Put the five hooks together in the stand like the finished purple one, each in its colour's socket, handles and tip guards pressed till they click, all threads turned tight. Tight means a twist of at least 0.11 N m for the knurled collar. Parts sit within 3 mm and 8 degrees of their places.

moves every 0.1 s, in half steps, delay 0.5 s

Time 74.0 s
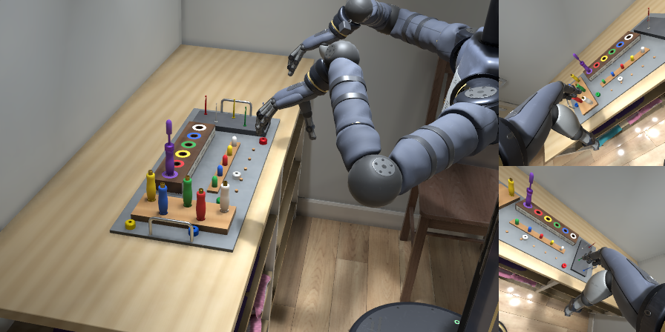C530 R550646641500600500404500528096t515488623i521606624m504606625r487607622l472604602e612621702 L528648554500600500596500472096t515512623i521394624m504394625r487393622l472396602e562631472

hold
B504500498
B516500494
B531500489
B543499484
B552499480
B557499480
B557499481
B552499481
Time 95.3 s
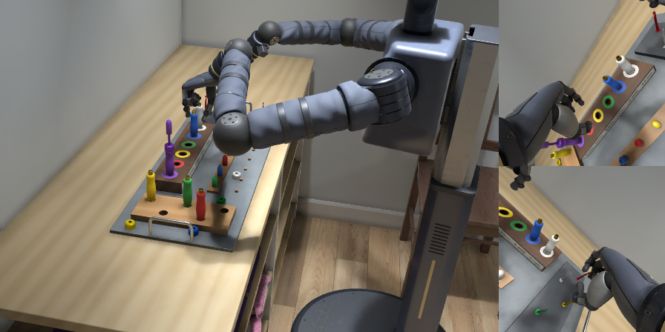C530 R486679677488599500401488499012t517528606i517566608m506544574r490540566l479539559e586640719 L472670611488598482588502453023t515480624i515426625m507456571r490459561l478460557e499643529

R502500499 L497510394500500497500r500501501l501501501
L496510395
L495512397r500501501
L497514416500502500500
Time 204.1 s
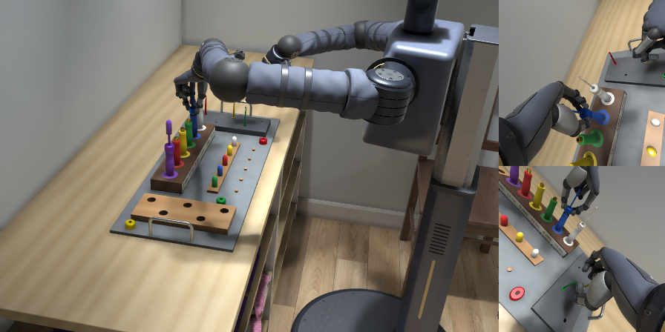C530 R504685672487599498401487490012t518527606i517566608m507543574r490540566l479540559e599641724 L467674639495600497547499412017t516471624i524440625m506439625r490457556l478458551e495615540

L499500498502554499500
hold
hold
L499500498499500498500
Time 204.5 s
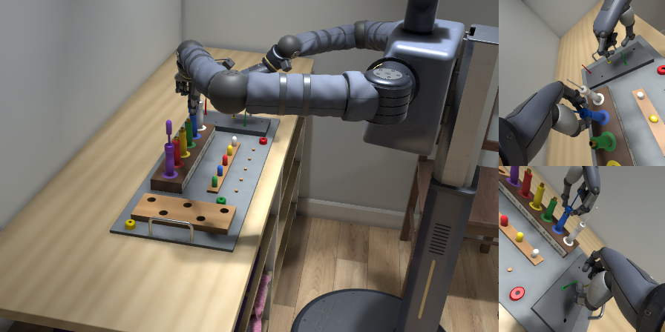C530 R504685672487599499401487490012t518527606i517566608m507543574r490540566l479540559e599641724 L467674639494600500492500400017t516471624i524440625m506438625r490457556l478458551e495624542

hold
Lt498492498m500505498
L502500499499488498500t499497499i500502499m500502499
L506502501498470497500t500501500i500499500m500499500
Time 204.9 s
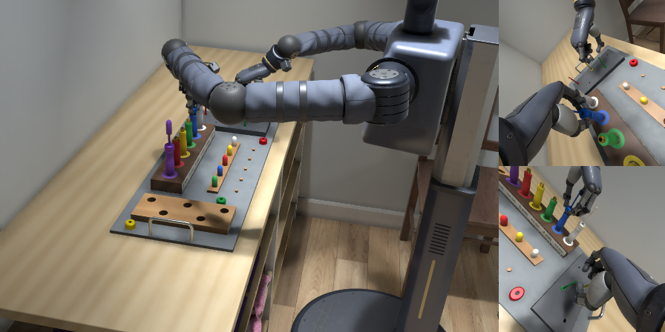C530 R504685672487599499401487490012t518527606i517566608m507543574r490540566l479540559e599641724 L467674639494600502468501405017t515471624i524440625m506438625r490457556l478458551e496629546

L507502500499450498500t500502500i500498500m500498500
L506500501499434498500t501502500i500496500m500497500
L504500502500426500500t501502500i500497500
L502500503500424500500t501500500
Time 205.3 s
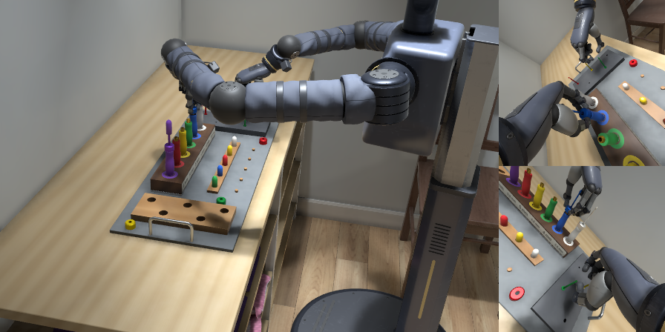C530 R504685672487599499401487490012t518527606i517566608m507543574r490540566l479540559e599641724 L468674639496600501475500403018t514472624i524441625m506438625r490457556l478458551e496629546

L502500503500424500500t500499500
L501500504500420500500
L500498503500412500500t500499500
L498500501500404500500
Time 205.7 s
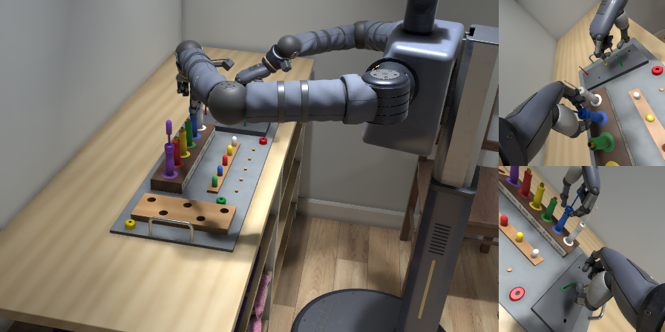C530 R504685672487599499401487490012t518527606i517566608m507543574r490540566l479540559e599641724 L468675639496600499517499401023t515474624i524437625m506434625r490457556l478458551e495625540

L498500504500398500500
L498500504500394500500
L497498502500392500500m500502500
L497498502498392501500e523500601
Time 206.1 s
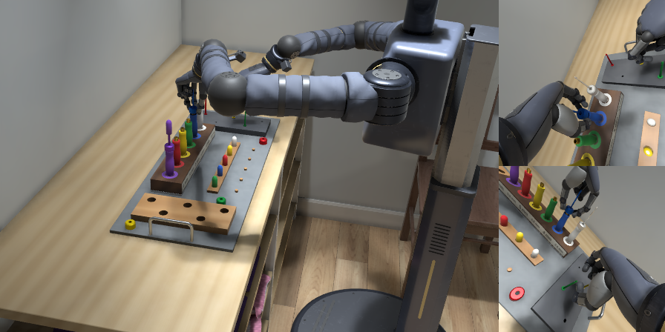C530 R504685672487599499401487490012t518527606i517566608m507543574r490540566l479540559e599641724 L469675640498600497571499429023t515473624i524437625m506433625r490457556l478458551e495621543

L498500501497392500500
L499500498499392498500m500501499
L500502497499394498500e546508595
L505502497499402498500
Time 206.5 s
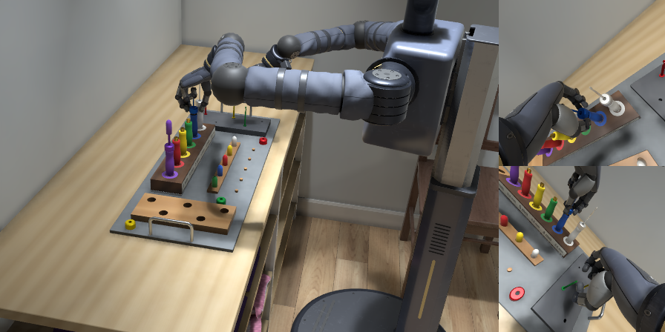C530 R504685672487599499401487490012t518527606i517566608m507543574r490540566l479540559e599641724 L468674640500600497600500500023t515473624i524437625m506433626r490457556l478458551e497622560

L506500498500438500500
L504502499500478500500
hold
L500500497
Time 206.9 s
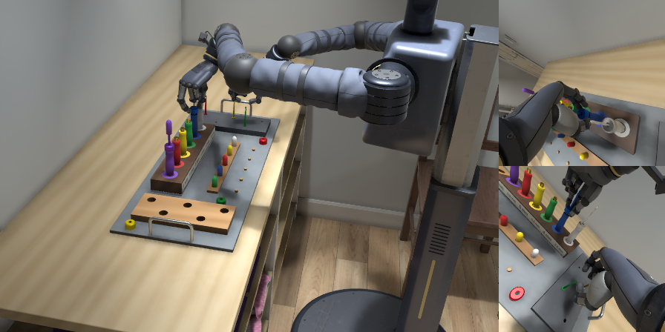C530 R504685672487599499401487490012t518527606i517566608m507543574r490540566l479540559e599641724 L467675640503600498569500573022t515473624i524437625m506434625r490457556l478458551e505624582

hold
Lt500498500i500502500m500503500r500503510l501503509
L502500499500502500500t500497500i500503500m500504500
L503500498500506500500m500499500
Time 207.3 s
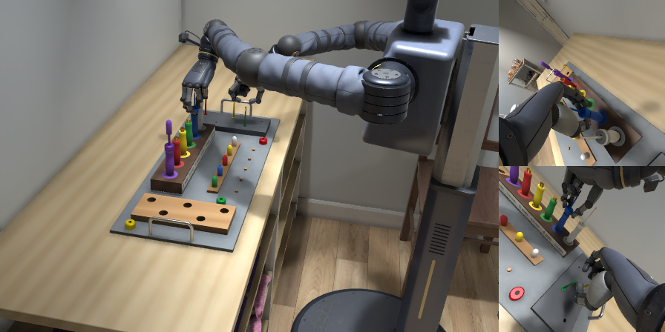C530 R504685672487599499401487490012t518527606i517566608m507543574r490540566l479540559e599641724 L468674640503600499546500589022t515473624i524436625m506434625r490457556l478458551e509624589

L503500498500512500500t500500501i500499500e490490485
L503500498500522500500t500496499i499502499m500502499
L503498498500552500500t501491498i499505499m500506499r500500497l500500497e470480448
L502500496500586500500t500494498i499504499m500504499l501500497e459472419
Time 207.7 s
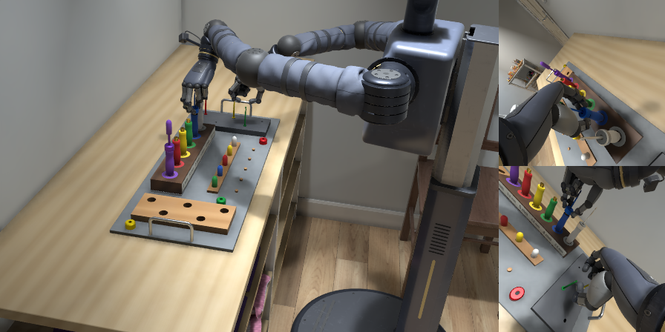C530 R504685672487599499401487490012t518527606i517566608m507543574r490540566l479540559e599641724 L468674640503600499547500588020t515471624i524437625m506436625r490460564l479461558e509624589

L501500494500604497500t500494498i499505498m500503499r500500497
L499502496500610497500t499492498i499506498m500503499r500500497l501499497
L496500498500610500500t499490497m500503499
L496500498500610500500t499488497i499506499m500504499r500500497l500500498
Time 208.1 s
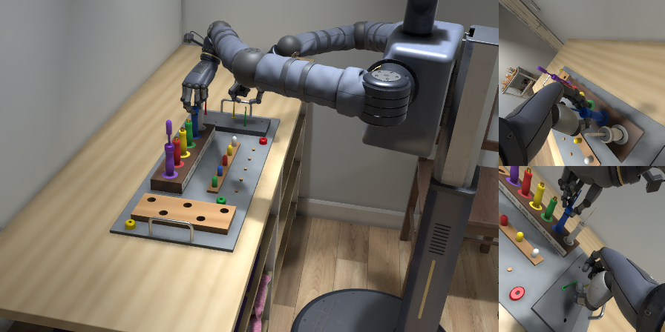C530 R504685672487599498401487490012t518527606i517566608m507543574r490540566l479540559e599642724 L468675639502600498565500576018t516470624i524437625m506437625r490460565l479461559e505622582

L496500498502612499500t499487496i499507498r500499497l500500498e486498402
L496500498502612499500t499486496m500505498l500500498
L496500501503600500500t500485496i499508498m500506498r500499497l500499498
L496500501503588500500l500499498
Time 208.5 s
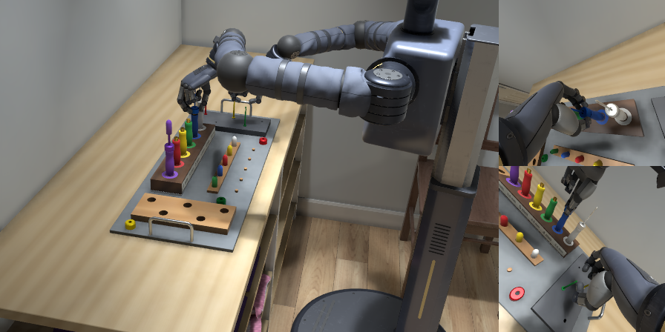C530 R504685672487599499401487490012t518527606i517566608m507543574r490540566l479540559e599641724 L468675639500600496600500505018t516471624i524438625m506438624r490460561l479460555e497618561

L496500501502582499500e499508471
L494500502502578499500m499506498r500499499l500499499
L494500502502576499500
L495500503502576499500
